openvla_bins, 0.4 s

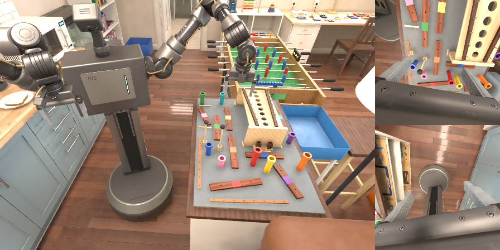R -440 -25 751, 0 74 67, -96 20 -21, 110. L 247 -159 993, 0 74 67, 98 12 -14, 110. Base. Camera 866, 0 -74 -67

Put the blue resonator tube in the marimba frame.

129 128 128 128 128 128 255 128 128 129 128 128 128 255 128 128 105
